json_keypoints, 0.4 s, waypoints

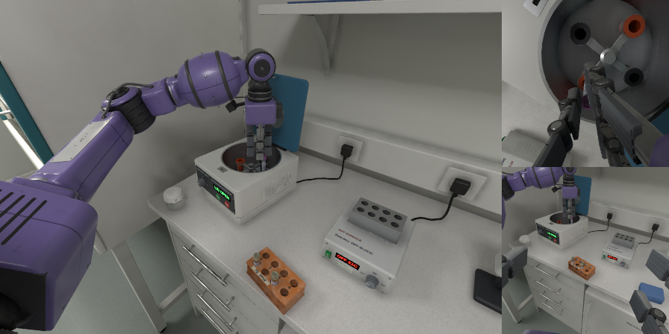R 373 -76 383, 28 92 -27, 93 -33 -16, 128. L 473 588 179, 0 0 -100, 4 100 0, 12. Camera 406 -26 541, 5 83 -56, 100 -8 -2
{"right": {"points": [339.7, -187.1, 414.8, 304.4, -52.1, 394.3, 442.2, -100.7, 371.2]}, "left": {"points": [473.7, 587.8, 298.8, 474.0, 603.6, 178.8, 472.8, 571.6, 178.8]}}

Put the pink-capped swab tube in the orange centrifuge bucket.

{"right": {"points": [340.4, -187.3, 414.6, 305.0, -52.4, 394.2, 442.9, -100.9, 371.0]}, "left": {"points": [473.1, 587.0, 294.8, 474.0, 602.3, 174.9, 472.9, 572.9, 174.7]}}
